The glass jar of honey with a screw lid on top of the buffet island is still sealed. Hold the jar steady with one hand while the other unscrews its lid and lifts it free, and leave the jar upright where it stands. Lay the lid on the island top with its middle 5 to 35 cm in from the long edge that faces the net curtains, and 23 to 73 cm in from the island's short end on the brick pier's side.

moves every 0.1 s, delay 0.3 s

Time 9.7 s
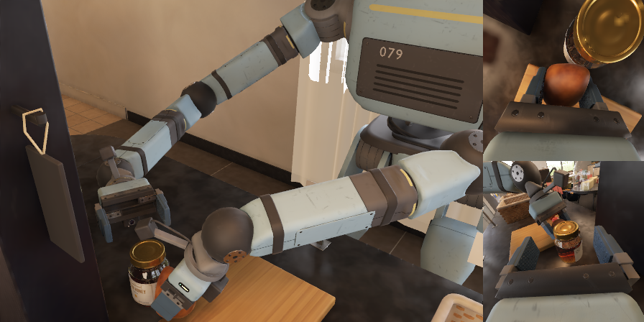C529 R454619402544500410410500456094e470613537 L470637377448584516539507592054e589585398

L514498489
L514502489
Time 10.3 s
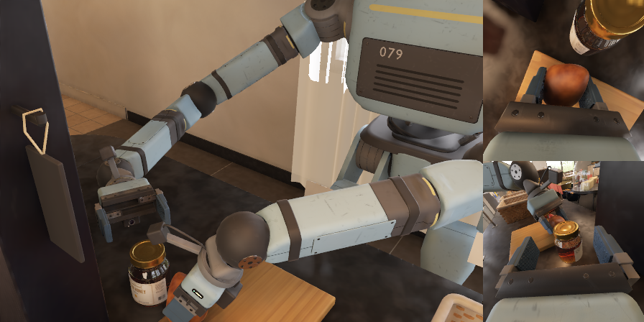C529 R454619402544500410410500456094e470613537 L476636372448584516539507592054e596586390

L500500500500500500530
hold
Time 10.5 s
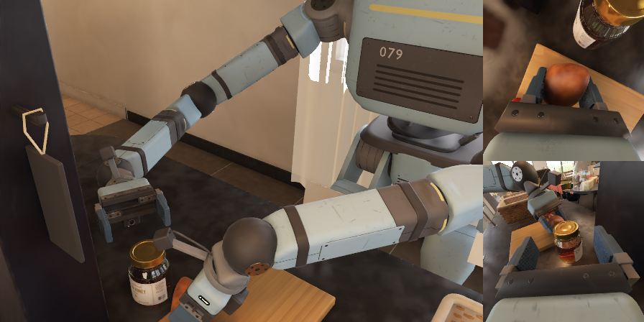C529 R454619402544500410410500456094e470613537 L478637371448584516539507592054e598587389

hold
hold
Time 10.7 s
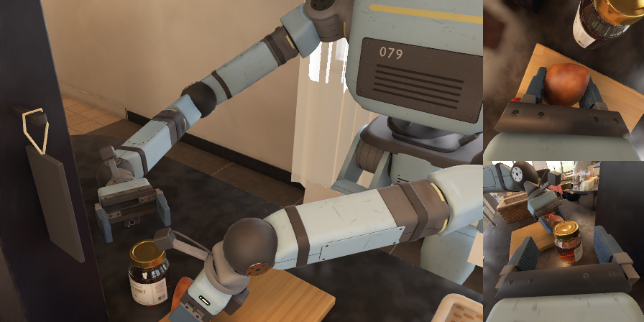C529 R454619402544500410410500456094e470613537 L478637371448584516539507592054e598587389

L500499500500500500510
L500492500
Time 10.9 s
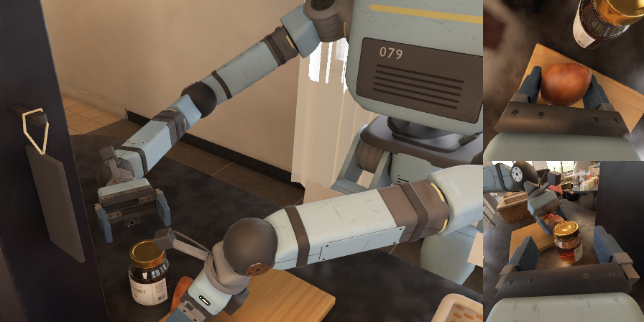C529 R454619402544500410410500456094e470613537 L478637371448584516539507592080e598587389

L500483501
L501473503498502498500
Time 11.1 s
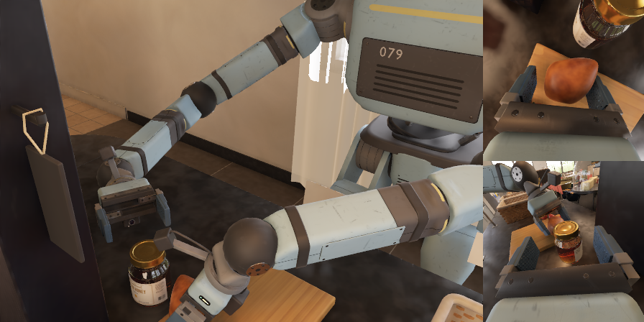C529 R454619402544500410410500456094e470613537 L478637371448584516539507592084e598587389

R500502500 L501467506496505496500
R501512496 L500464509494508494500
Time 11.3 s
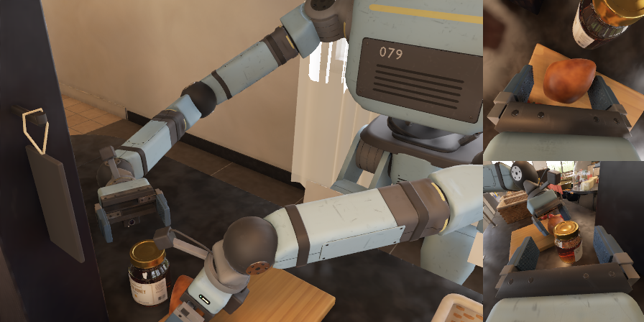C529 R454620402544500410410500456094e470613537 L478635371448584516539507592094e598586388

R503523491500500500494e515519486 L500466513492510492500
R507529483e523526477 L500468517492511491500
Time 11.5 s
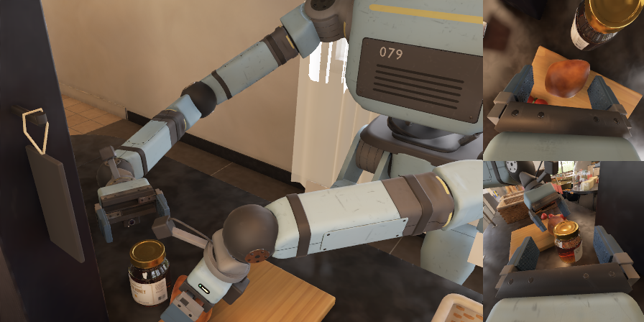C529 R454619402544500410410500456094e470613537 L478630371449585516540507591094e599583386

R511529477e523521472 L500470520492512491500
R513519473 L500472524492512491500
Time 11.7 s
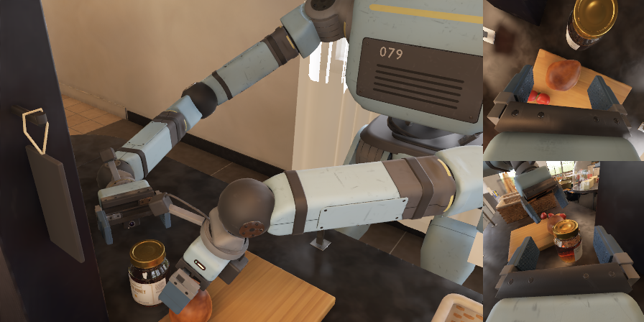C529 R454622402544500410410500456094e471614536 L478622373454587515546510588094e598578386

R514509474 L501475528493512490500
R510502480 L501479530494512490500
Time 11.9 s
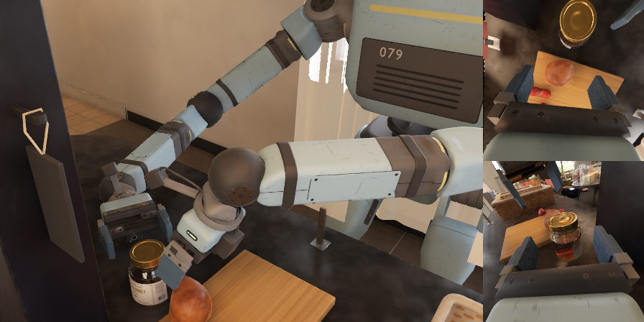C529 R455628398544500410410500456090e476620531 L478615377461591512554512583094e596572387

R506500488501500500467 L499483532494512490500
R502500495 L499487534495512490500
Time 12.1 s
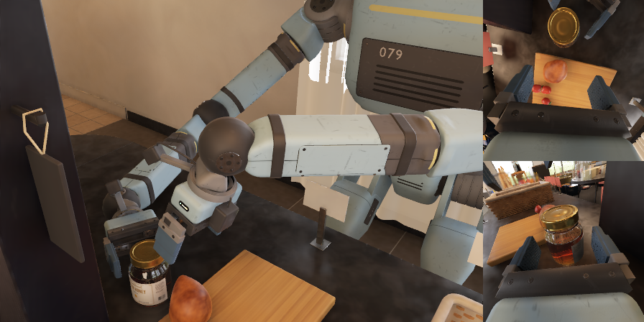C529 R458633392544500410410500456088e480623524 L478608382468594510562513577094e593567389

R500500499 L499490536495512490500
L500495536496512490500
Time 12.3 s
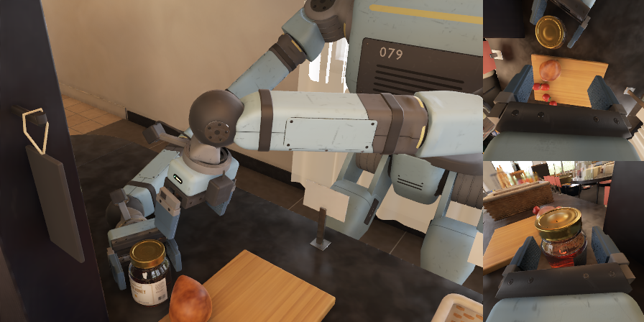C529 R461633387544500410410500456088e482623520 L479603389476597507570512570094e590563392

R500500500 L500499535496512490500
L500502525497509493500
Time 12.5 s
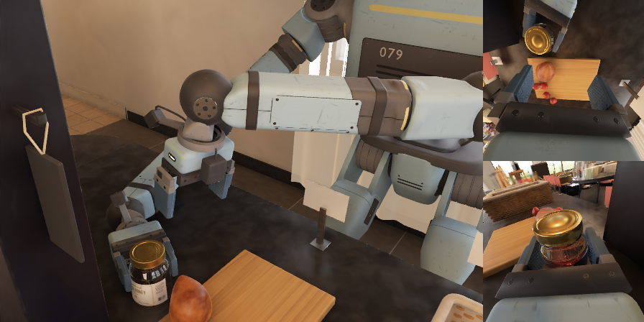C529 R461633386544500410410500456069e482622518 L479600396484599505577509563094e586560396

L500504514499505496500
L500503505500502498500
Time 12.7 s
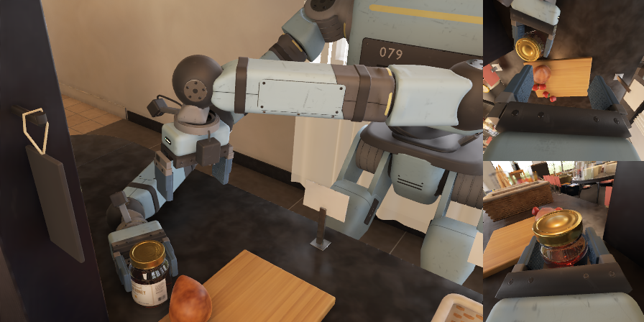C529 R461633386544500410410500456069e482622518 L479599404492600503583505555094e583558401

R500500499 L500501502
hold
